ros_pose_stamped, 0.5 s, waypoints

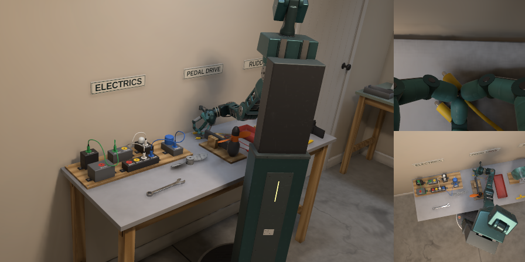R 539 238 819, -2 54 -84, 5 -84 -54, 6, tips 0 -12 134, 10 6 135, -10 6 135. Base. Camera -1544 610 1773, 90 -16 -41, -14 -99 9
pose: {position: {x: 0.5387, y: 0.2378, z: 0.8193}, orientation: {x: -0.958, y: -0.025, z: 0.005, w: 0.284}}
gripper: {position: 0.0061}
thumb: {thumb_x: 0.0000, thumb_y: -0.0115, thumb_z: 0.1341}
index: {index_x: 0.0097, index_y: 0.0056, index_z: 0.1355}
middle: {middle_x: -0.0098, middle_y: 0.0057, middle_z: 0.1353}
base: {forward: 0.0000, left: 0.0000, turn_left: 0.000}

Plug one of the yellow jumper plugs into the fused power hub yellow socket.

pose: {position: {x: 0.5386, y: 0.2379, z: 0.8395}, orientation: {x: -0.958, y: -0.025, z: 0.005, w: 0.285}}
gripper: {position: 0.0000}
thumb: {thumb_x: 0.0000, thumb_y: -0.0062, thumb_z: 0.1320}
index: {index_x: 0.0001, index_y: 0.0005, index_z: 0.1294}
middle: {middle_x: -0.0002, middle_y: 0.0001, middle_z: 0.1293}
